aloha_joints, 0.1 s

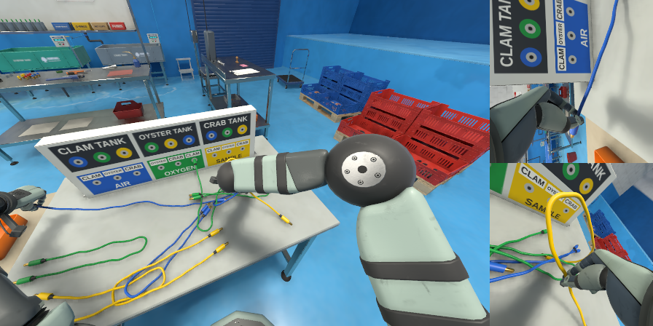R joints 129 -13 56 90 63 -2 30, 520 49 892, 5 6 -100, 95 -31 3, 0, tips 12 35 106, 14 45 106, 6 38 53, -8 36 47. L joints 151 40 -67 87 -38 3 -64, 362 719 911, 5 55 -83, -100 2 -5, 0, tips 14 -32 105, 13 -47 106, 6 -38 53, -9 -35 47. Torso joints 628. Base. Head 7 41. Camera 137 13 1369, 74 8 -66, 12 -99 0
[2.642, 0.694, -1.171, 1.526, -0.656, 0.051, -1.109, 0.00, 0.014, -0.032, 0.105, 0.013, -0.047, 0.106, 0.006, -0.038, 0.053, -0.009, -0.035, 0.047, 2.252, -0.226, 0.977, 1.576, 1.104, -0.042, 0.517, 0.00, 0.012, 0.035, 0.106, 0.014, 0.045, 0.106, 0.006, 0.038, 0.053, -0.008, 0.036, 0.047, 0.628, 0.000, 0.000, 0.000, 0.116, 0.723]

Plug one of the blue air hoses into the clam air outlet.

[2.643, 0.693, -1.172, 1.528, -0.657, 0.051, -1.109, 0.00, 0.016, -0.057, 0.094, 0.018, -0.022, 0.094, 0.006, -0.037, 0.053, -0.009, -0.035, 0.047, 2.201, -0.268, 0.933, 1.562, 1.086, -0.017, 0.489, 0.00, 0.016, 0.063, 0.094, 0.019, 0.018, 0.093, 0.006, 0.037, 0.053, -0.008, 0.036, 0.047, 0.628, 0.000, 0.000, 0.000, 0.116, 0.723]
